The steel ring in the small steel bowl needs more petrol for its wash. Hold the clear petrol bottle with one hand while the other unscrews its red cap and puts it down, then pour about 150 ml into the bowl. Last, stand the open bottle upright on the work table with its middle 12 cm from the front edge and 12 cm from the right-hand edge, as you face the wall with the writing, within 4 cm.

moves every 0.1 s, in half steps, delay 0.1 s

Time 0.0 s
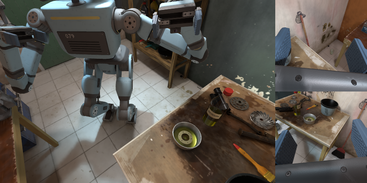C547 R397553374591507459463467413094e308639401 L522536335481507402403510520094e582611419

hold
R502502499503500500500 L508506501500498500500
R506504495509500498500 L518516504500496500500
R510508490518502497500 L534532505498494501500
R515510486524502495500 L549546508500490503500
R520512483529502496500 L561558512500488503500
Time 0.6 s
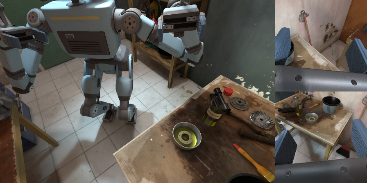C547 R398555373591509459462476411094e310639400 L528542336484506401402510516094e579618420

R520516480534504495500 L569568515500486503500
R520516480535504494500 L573574517500484503500
R522516479537504492500 L573574520497482502500e441582567
R522516479538506494500 L571576524497482502500
R522516479536506495500 L567578529500484503500
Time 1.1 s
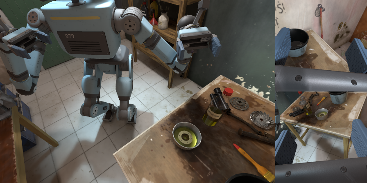C547 R404559367590517460459508409094e317640398 L547561341498504400400507502094e564643435

R522516479535508494500 L562578533500484503500
R522518479535508494500 L558578537498482504500
R520516480536508495500e534504492 L552580543497482502500
R520516480536508495500 L548580547498482501500
R523516480535510494500 L543582550500482503500e417532580
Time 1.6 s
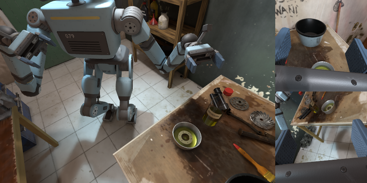C547 R410563361589526462454541421094e325640395 L563583352514503401401505486094e544659455

R522516479535510494500 L538582554498482504500e414526582
R520516480535510496500 L533580560497482502500
R520516480535510496500 L527580562497482502500
R522516479534512495500 L523580560497484502500
R522516479534514495500 L521584554498486501500
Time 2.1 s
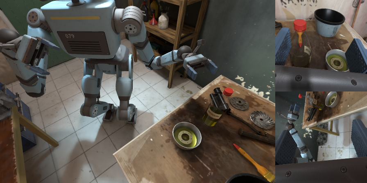C547 R415568356587534463450564442094e334641393 L572603366529501404404502471094e519666477

R522516479535514496500 L520592537498488501500
R522516479535512496500 L520598513498490501500e453492540
R520516480532512496500 L520594493498494501500e479492526
R517514482528512497500 L517582482501496502500e498494511
R513510488520510497500 L513560480e507498502
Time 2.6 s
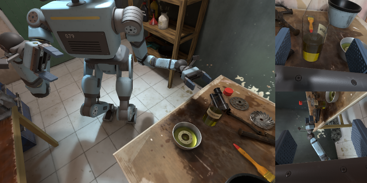C547 R421572350584542465448581472094e342641392 L578628374539500408408500461094e504664491

R508506491515508496500 L508540484500500500500e510498500
R504504495509504498500 L504522492
R502502499 L500508497
hold
hold
L502500499
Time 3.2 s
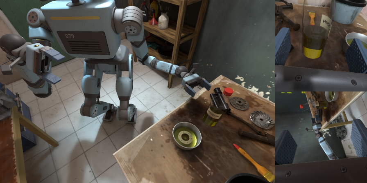C547 R423574348583544466449584485094e345641392 L579638370540500408408500460094e505663492

L506504488
L514510475
L523520458
L530524443
L535526431
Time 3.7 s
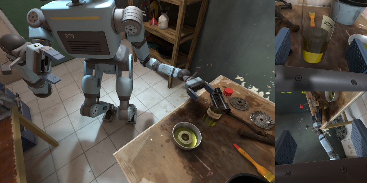C547 R423574348583544466449584485094e345641392 L582640365539500408408500461094e508665487

L537524427
L532516433
L525508446
L518502461
L512500473
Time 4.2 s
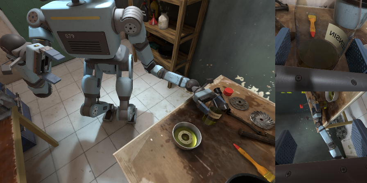C547 R423574348583544466449584485094e345641392 L591645347539500408408500461094e517669469

L506500485
hold
L500500500
L500500500500500500479
hold
hold
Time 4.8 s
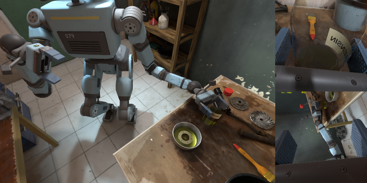C547 R423574348583544466449584485094e345641392 L593645343539500408408500461094e518669465

hold
hold
L500490500
L498476501500500500496
L498458501
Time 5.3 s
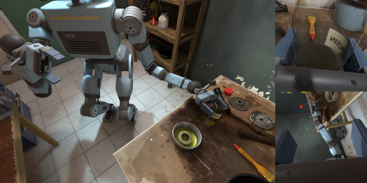C547 R424574348583544466449584485094e345641392 L593645343539500408408500461075e518669464

L500450500e499504478
L500456500e501502482
L500470500e500502487
L500484500e500502493
Le500500497
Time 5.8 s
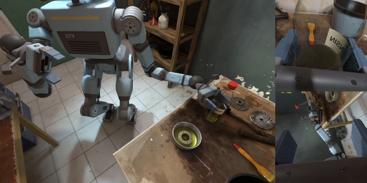C547 R424574348583544466449584485094e345641392 L593635343539500408408500461074e517670459

hold
hold
R505504496504502499460 L500482500
R508508491510506500460 L496462498
R515510486516508498460 L484442492500504497500
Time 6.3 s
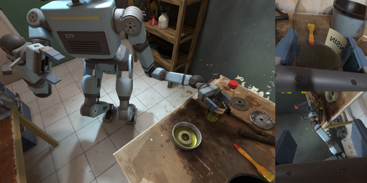C547 R424574348583545466449585486094e346641392 L593633343539500408408500461074e517671458

R518514481520510497464e531502502 L465434484502508493500
R526520475528514497500 L436450471505514486500
R531522472532518496500 L410474457507520480500
R535526466535520496500e513488490 L398492451505524476500
R538528464538522494500e502482483 L396502451505524476500
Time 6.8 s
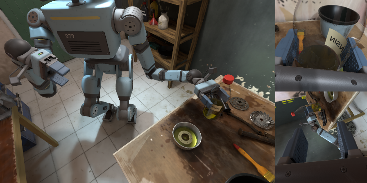C547 R429578343580550467450586508052e354641392 L582621338532500405406508468074e519671453

R540530463539524496500e498478481 L394506452505524476500e520494510
R541530462539526496500e511480484 L394506452504524475500
R541528462539526496500e520482487 L394504452504524475500
R541528464539526496500e511476482 L396504451502526476500
R540528463538528497500e496466475 L394506452499526476500
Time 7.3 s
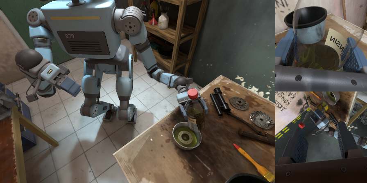C547 R442587332575559470462576553052e357636388 L551621323508500400406533492074e523669454

R540530463536528495500e503470478 L395506454499524476500
R540530463536528495500e509468478 L394504452499524476500
R541530462535528496500e504462475 L394506452499526476500
R541532464532526499500e508462477 L395506454496526475500
R542534469527524500500e514468482 L396506455495524476500
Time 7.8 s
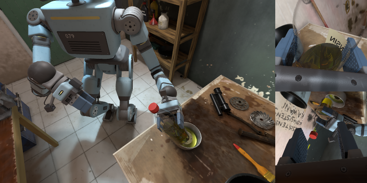C547 R453595321570566473483552584052e358626381 L522623310485500401416553513074e530667446

R538532474519518498500e512472486 L399516456493524478500
R532530479513512498500e514482492 L406530458493522478500
R526526485507508500500 L433552471495516484500
R523520490503504500500 L462566483497510490500
R518514494 L485558494
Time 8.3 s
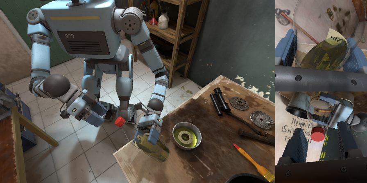C547 R463604314566570475497536593052e362620378 L497630299466500406432569525074e537663434

R511510494e499492496 L496540498
R503504498500500500500e494492495 L498520501
Re496496498
hold
R501500502
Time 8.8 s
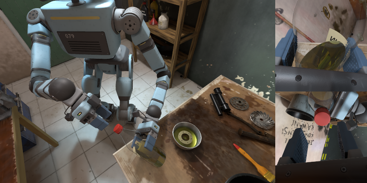C547 R466606313566571474498536593052e363619377 L495640298464500407434571526074e539662435

R503502500
R510512497
R521522494
R531534492e517496500
R537540490e511486494
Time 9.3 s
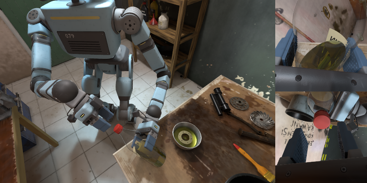C547 R468609312566571475498536593052e365619378 L495640298464500407434571526074e539662435

R530534490e511486494
R521522492e513494500
R512510496e508498501 L500498500
hold
hold
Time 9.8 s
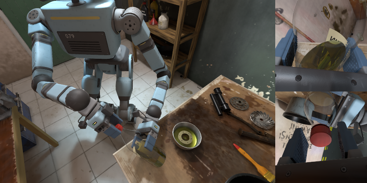C547 R475617309566571475498536593052e368616377 L495640298464500407434571526074e539662435

R498500501500500500465
hold
hold
hold
R500498500497498500500
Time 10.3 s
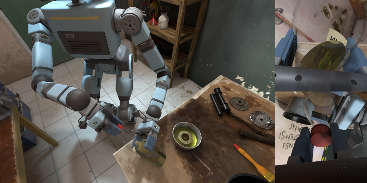C547 R475617309566571474497536593031e368617377 L495640298464500407434571526074e539662435

R500498500485484506500
R500500500467466512500
R500500503449444518500
R500500503436430525500
R500498500430426527500
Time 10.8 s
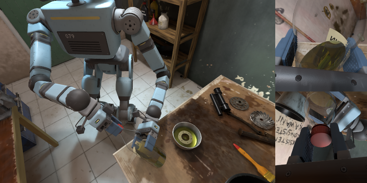C547 R475617309566571474479550584031e366614375 L495640298465500406434571525074e538662435

R500500500430424527500
R500500500432424526500
R501500502431426525500
R500500503431426525500
R501500502432426526500
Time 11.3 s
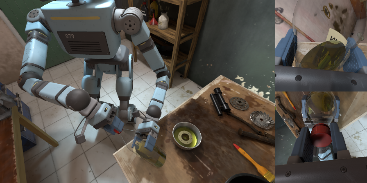C547 R475617309566571474426567496031e361606371 L495640298464501407434571526074e538662435

R501500502432424526500
R501500502432424526500
R500500500432424526500
R500500500432424526500
R501500502432424526500
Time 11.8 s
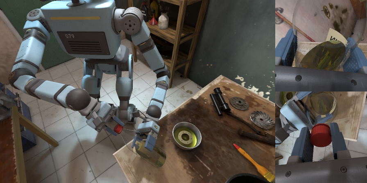C547 R475617309565571474447518417031e357598369 L495640298464501407434571526074e538662435

R501500502432424526500
R501500502432426526500
R501502502432426526500
R501502502432424526500
R501502502432424526500
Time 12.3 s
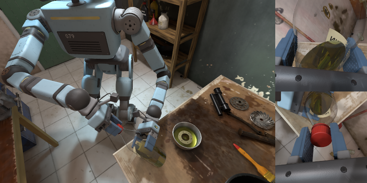C547 R475617309566571474509458410031e356592367 L495640298464500407434571526074e539662435

R501502502430424527500
R501502502433426528500
R501502502433426528500
R503502500432424529500
R503502500432424529500
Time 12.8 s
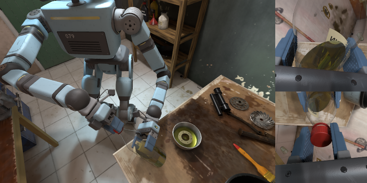C547 R475617310566570474570430490031e355588366 L495640298464501407434571526074e539662435

R501502502435428527500
R501502502444440522500 L498496501499502498500
R500502500458456517500
R498500501477476510500
R496496501
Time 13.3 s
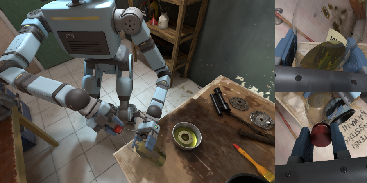C547 R475617310566570474568459561031e354585365 L495640298464500407434570526074e540661435

R494492502500498500500
R494492502 L500498500
hold
R498498501
hold
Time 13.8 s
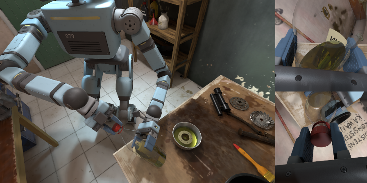C547 R474615310566571475564465568031e353584365 L495640298463500407434571526074e540661434

hold
R490488503
R479478508500502500500
R470476510510514497500 L500498500499498498500
R470484510521528494500e470498500 L501496502
